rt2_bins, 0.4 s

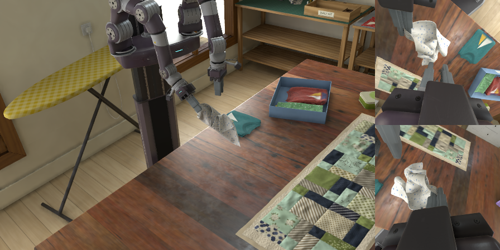R 483 -1 318, 67 30 -67, 66 -65 37, 4. L 476 112 369, 0 -1 -100, -65 76 -1, 21. Base. Camera 1784 -618 1214, -76 32 -56, 44 89 -9

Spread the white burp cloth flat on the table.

0 129 124 135 126 150 119 255 127 130 127 129 127 158 146 128 128 128
